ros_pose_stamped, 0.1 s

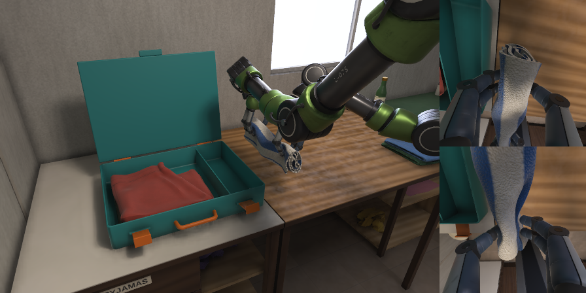R 479 79 172, -1 0 -100, -4 -100 0, 24, tips 0 -21 146, 12 20 147, -12 20 146. L 660 72 173, 0 0 -100, -4 -100 0, 23, tips 0 21 146, 12 -19 147, -12 -19 147. Base. Camera -137 675 620, 77 -43 -46, -49 -87 -1
right_pose: {position: {x: 0.4795, y: 0.0787, z: 0.1720}, orientation: {x: 1.000, y: -0.019, z: -0.004, w: 0.001}}
right_gripper: {position: 0.0242}
right_thumb: {thumb_x: 0.0000, thumb_y: -0.0213, thumb_z: 0.1456}
right_index: {index_x: 0.0115, index_y: 0.0200, index_z: 0.1471}
right_middle: {middle_x: -0.0115, middle_y: 0.0201, middle_z: 0.1463}
left_pose: {position: {x: 0.6598, y: 0.0722, z: 0.1727}, orientation: {x: 1.000, y: -0.018, z: 0.001, w: 0.002}}
left_gripper: {position: 0.0228}
left_thumb: {thumb_x: 0.0000, thumb_y: 0.0210, thumb_z: 0.1457}
left_index: {index_x: 0.0115, index_y: -0.0192, index_z: 0.1469}
left_middle: {middle_x: -0.0115, middle_y: -0.0186, middle_z: 0.1467}
base: {forward: 0.0000, left: 0.0000, turn_left: 0.000}

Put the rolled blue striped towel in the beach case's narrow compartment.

right_pose: {position: {x: 0.4793, y: 0.0785, z: 0.1723}, orientation: {x: 1.000, y: -0.019, z: -0.003, w: 0.000}}
right_gripper: {position: 0.0219}
right_thumb: {thumb_x: 0.0000, thumb_y: -0.0195, thumb_z: 0.1448}
right_index: {index_x: 0.0115, index_y: 0.0192, index_z: 0.1470}
right_middle: {middle_x: -0.0115, middle_y: 0.0187, middle_z: 0.1459}
left_pose: {position: {x: 0.6596, y: 0.0721, z: 0.1731}, orientation: {x: 1.000, y: -0.018, z: 0.001, w: 0.002}}
left_gripper: {position: 0.0214}
left_thumb: {thumb_x: 0.0000, thumb_y: 0.0202, thumb_z: 0.1456}
left_index: {index_x: 0.0115, index_y: -0.0192, index_z: 0.1461}
left_middle: {middle_x: -0.0115, middle_y: -0.0182, middle_z: 0.1461}
base: {forward: 0.0153, left: 0.0508, turn_left: -0.021}
